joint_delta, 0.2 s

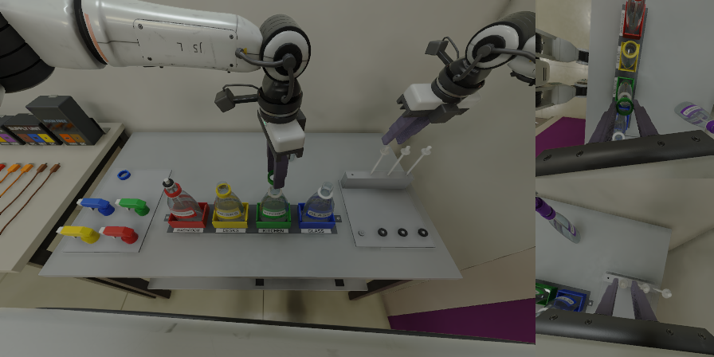R joints 104 53 -104 88 -89 73 -153, 578 -314 970, 27 4 -96, 14 -99 -1, 30. L joints 106 12 -101 92 -75 82 6, 431 3 969, 0 0 -100, 95 32 0, 37. Torso joints 362. Base. Head 3 52. Camera 145 4 1324, 61 4 -79, 6 -100 0

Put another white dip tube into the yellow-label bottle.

R500500500501499500500500 L500499500499500501496497 B500500500 E499500
